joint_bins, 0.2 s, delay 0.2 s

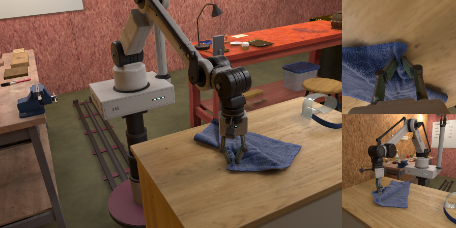R joints -4 52 119 1 89 33, 845 60 1028, 1 2 -100, -48 -88 -3, 11. Torso joints 428. Camera 1472 -396 1559, -83 35 -43, 42 91 -7

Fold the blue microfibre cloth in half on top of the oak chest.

128 128 127 127 128 127 13 128
